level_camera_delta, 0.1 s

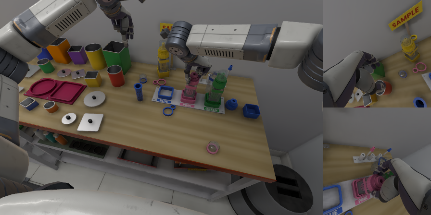R 130 397 474, 0 100 0, 83 0 56, 41, tips 7 18 124, 25 73 125, 7 76 126, -10 43 56, -22 42 51. L -135 288 572, -1 100 0, -6 0 -100, 48, tips 15 -15 124, 24 -78 125, 6 -79 125, -10 -40 66, -21 -39 59. Base. Camera 531, 0 79 62, 100 0 0

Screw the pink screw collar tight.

R500500500500497500485t518537488i496483496m498480494r500500500l501499501 L500500500500500500499t500500500i500500500m500500500r500500500l500500500
